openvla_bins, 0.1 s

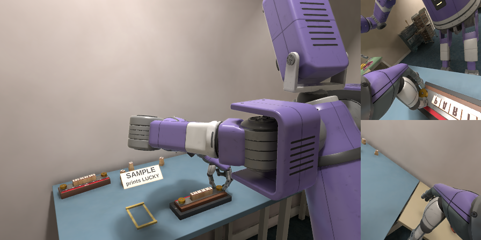R 462 61 1150, 1 96 27, -49 -23 84, 96, tips 15 -12 123, 21 106 124, 4 106 125, -13 107 122. L 149 253 968, 1 96 27, -99 -3 15, 22, tips 15 -28 124, 24 -65 125, 6 -65 125, -10 -40 66. Base. Camera 561, -1 -96 -27

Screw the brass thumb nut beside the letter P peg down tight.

128 128 128 128 128 128 255 128 128 128 128 128 128 128 128 128 128 128 128 128 128 128 128 128 128 12 128 129 128 128 128 128 128 126 128 128 128 128 128 128 128
